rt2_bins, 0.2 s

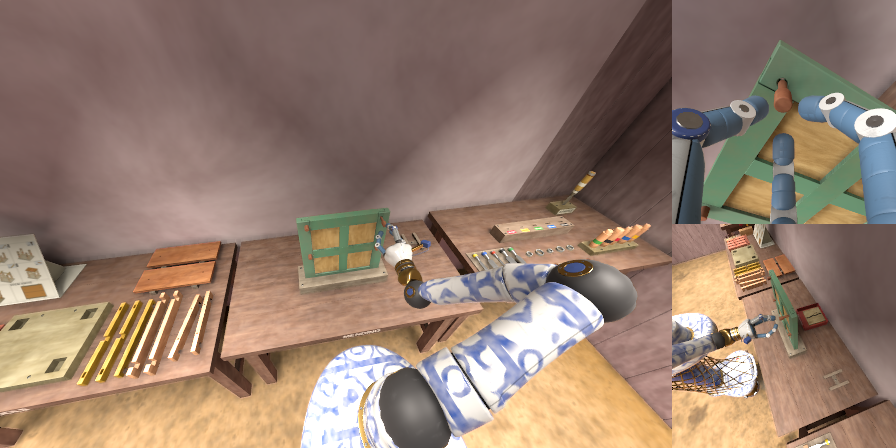R 547 -145 378, 100 -1 0, 0 0 -100, 27, tips 0 -22 147, 19 10 146, -19 11 147. Base. Head -10 43. Camera 21 136 942, 72 -13 -68, -18 -98 0

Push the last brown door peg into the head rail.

0 140 128 127 129 125 129 206 128 128 128 128 128 128 128 128 128 128 128 128 128 128
